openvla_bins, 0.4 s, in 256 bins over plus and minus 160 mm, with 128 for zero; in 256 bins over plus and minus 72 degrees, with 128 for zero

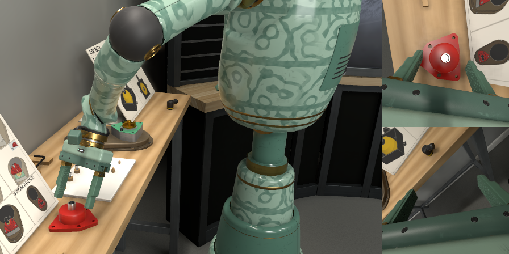R 132 -145 1660, -80 49 36, 46 9 89, 110. L -261 159 953, -26 96 -8, -89 -20 42, 78. Base. Camera 1422, 4 -93 -37

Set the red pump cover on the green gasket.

128 128 128 128 128 128 255 125 146 130 128 128 128 180 128 128 128
